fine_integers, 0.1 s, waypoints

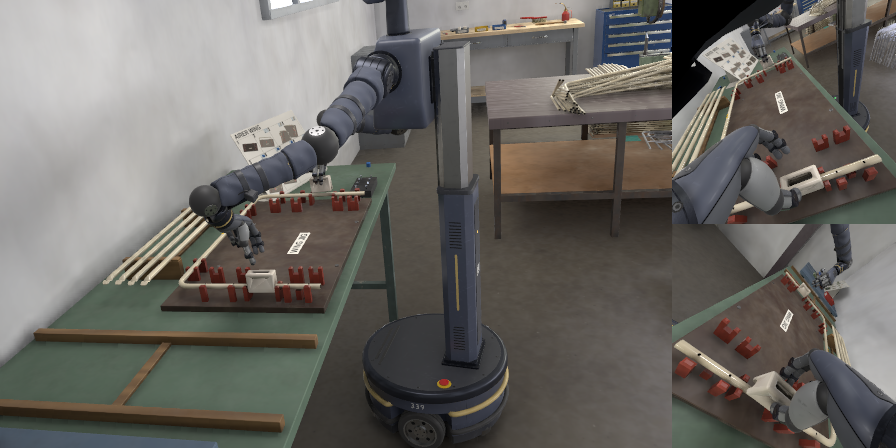R 384 -29 911, 15 7 -99, -12 99 5, 26, tips 15 27 124, 24 68 126, 6 68 125, -10 43 56, -22 42 51. L 279 652 945, -24 -5 -97, -27 96 1, 50, tips 15 -14 125, 24 -79 126, 7 -79 126, -10 -40 66, -21 -39 59. Base. Camera -475 1844 1562, 37 -85 -37, -93 -36 -11
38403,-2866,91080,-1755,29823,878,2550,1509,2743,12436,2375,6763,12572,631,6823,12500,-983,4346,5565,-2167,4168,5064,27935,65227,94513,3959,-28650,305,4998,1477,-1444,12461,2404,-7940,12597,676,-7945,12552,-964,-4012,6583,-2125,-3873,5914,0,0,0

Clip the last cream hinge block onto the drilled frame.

38463,-2795,90566,-1741,29800,939,1145,1571,3941,12148,2276,6114,12410,612,6323,12330,-995,4373,5544,-2128,4168,5065,27972,65187,94481,3960,-28650,302,5005,1479,-1410,12463,2401,-7957,12597,672,-7952,12548,-967,-3923,6542,-2068,-3896,5821,-20,-1,7
